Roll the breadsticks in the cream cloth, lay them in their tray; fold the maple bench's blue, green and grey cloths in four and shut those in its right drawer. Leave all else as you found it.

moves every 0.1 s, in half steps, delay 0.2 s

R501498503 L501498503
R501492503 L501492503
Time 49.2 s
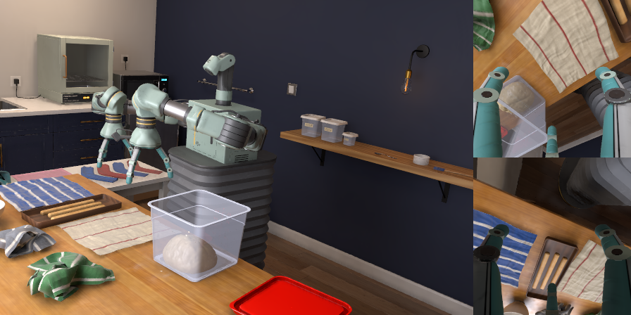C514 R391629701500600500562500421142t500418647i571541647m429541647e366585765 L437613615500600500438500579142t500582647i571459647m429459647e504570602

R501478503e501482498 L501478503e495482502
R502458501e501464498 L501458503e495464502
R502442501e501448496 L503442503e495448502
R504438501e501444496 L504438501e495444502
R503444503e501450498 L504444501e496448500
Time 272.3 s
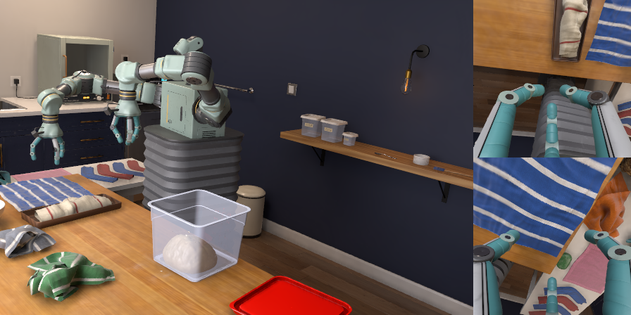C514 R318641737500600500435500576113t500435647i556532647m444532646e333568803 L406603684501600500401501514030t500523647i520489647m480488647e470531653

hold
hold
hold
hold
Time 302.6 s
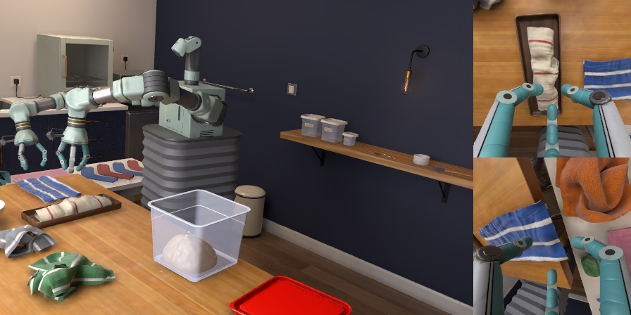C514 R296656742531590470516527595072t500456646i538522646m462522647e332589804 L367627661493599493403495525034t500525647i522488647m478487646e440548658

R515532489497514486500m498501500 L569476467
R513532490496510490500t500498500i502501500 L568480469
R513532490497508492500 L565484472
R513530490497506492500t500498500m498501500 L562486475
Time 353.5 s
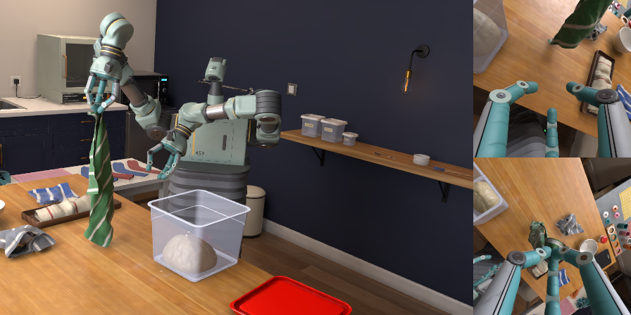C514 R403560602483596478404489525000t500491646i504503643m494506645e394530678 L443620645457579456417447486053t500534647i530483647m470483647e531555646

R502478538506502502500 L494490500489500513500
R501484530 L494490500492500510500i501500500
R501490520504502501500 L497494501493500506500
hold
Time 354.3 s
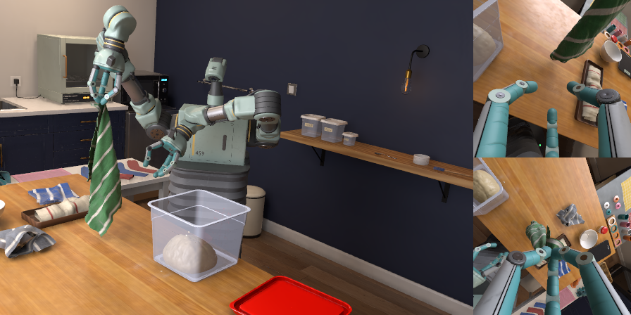C514 R403556609482597482405487527000t500491646i504503643m494506645e394527682 L441618644451571450421439490054t500535647i531483647m470483647e530555646

hold
L504498501
R503496503
L506498502
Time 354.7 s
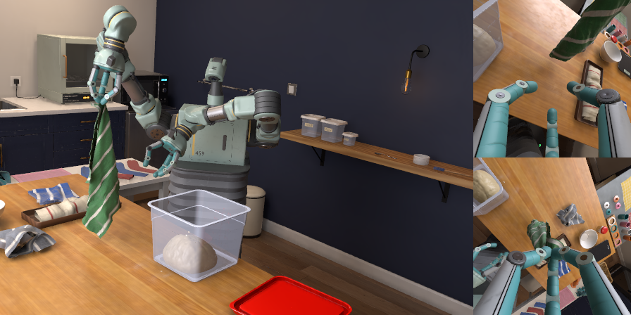C514 R403556609482597482405487527000t500491646i504503643m494506645e394527682 L441618644451571450421439490054t500535647i531483647m470483647e530555646

hold
hold
hold
hold
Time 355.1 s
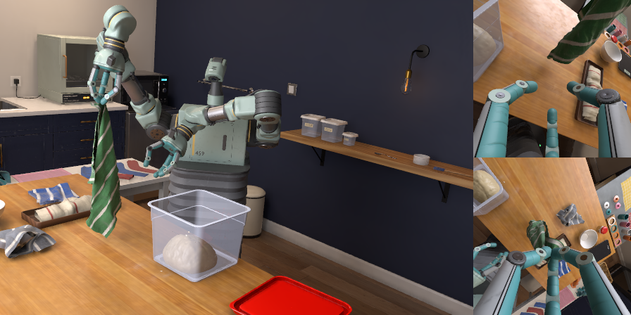C514 R403556609482597482405487527000t500491646i504503643m494506645e394527682 L441618644451571450421439490054t500535647i531483647m470483647e531555646

hold
hold
hold
hold
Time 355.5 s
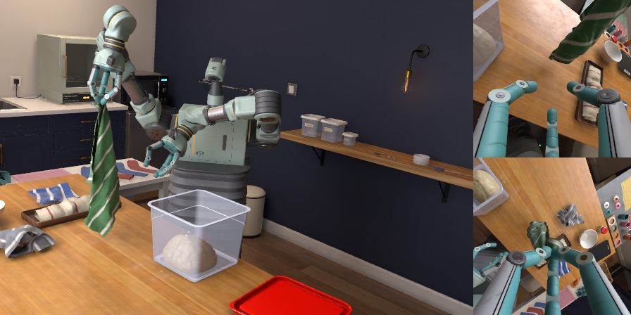C514 R403556609482597482405487527000t500491646i504503643m494506645e394527682 L441618644451571450421439490054t500535647i531483647m470483647e531555646

hold
hold
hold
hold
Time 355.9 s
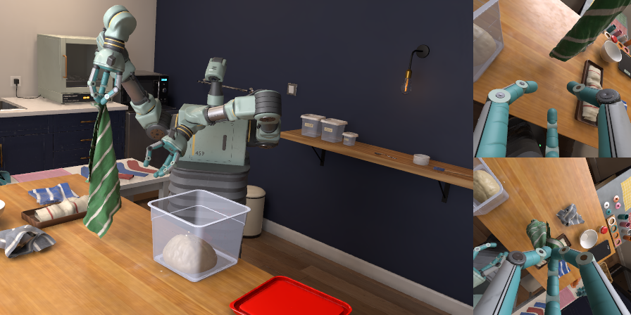C514 R403556609482597482405487527000t500491646i504503643m494506645e394527682 L441618644451571450421439490054t500535647i531483647m470483647e531555646

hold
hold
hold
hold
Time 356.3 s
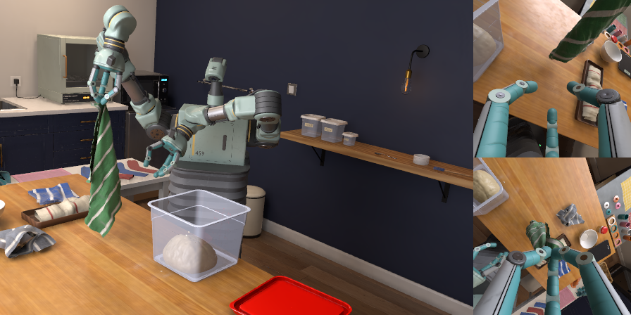C514 R403556609482597482405487527000t500491646i504503643m494506645e394527682 L441618644451571450421439490054t500535647i531483647m470483647e531555646

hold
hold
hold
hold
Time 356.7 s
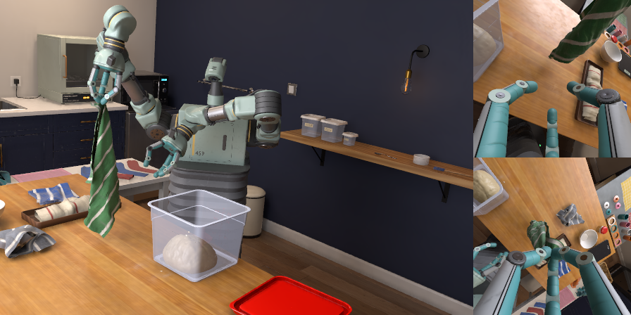C514 R403556609482597482405487527000t500491646i504503643m494506645e394527682 L441618644451571450421439490054t500535647i531483647m470483647e531555646

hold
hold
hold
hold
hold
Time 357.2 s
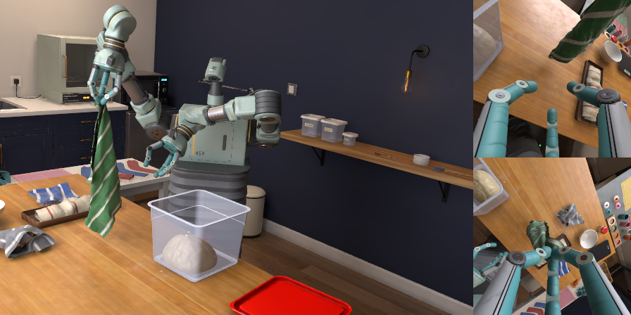C514 R403556609482597482405487527000t500491646i504503643m494506645e394527682 L441618644451571450421439490054t500535647i531483647m470483647e531555646

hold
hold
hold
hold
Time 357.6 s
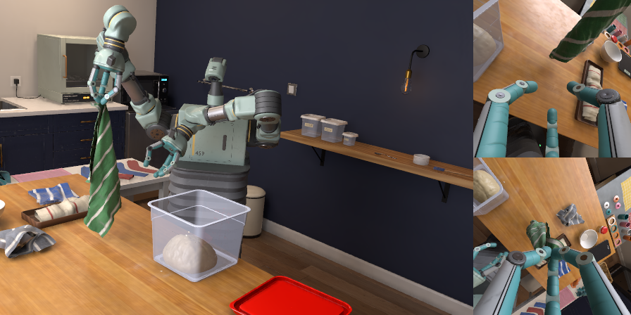C514 R403556609482597482405487527000t500491646i504503643m494506645e394527682 L441618644451571450421439490054t500535647i531483647m470483647e531555646

R503498503496514499500
R503498503493528495500
R503498503492544493500
R503496503489552489500
R503496503487562489500
